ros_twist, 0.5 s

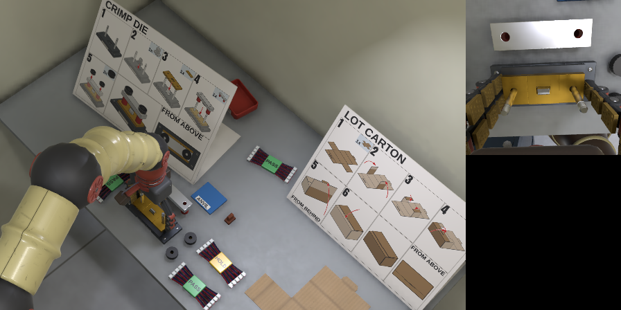R 615 -76 813, 0 0 -100, -49 -87 0, 103. Base. Camera -167 -394 2489, 51 9 -86, 27 -96 6

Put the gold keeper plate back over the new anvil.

twist: {linear: {x: 0.000, y: 0.002, z: -0.005}, angular: {x: 0.00, y: 0.00, z: 0.00}}
gripper: {position: 0.114}
cmd_vel: {linear: {x: 0.000, y: 0.000}, angular: {z: 0.000}}
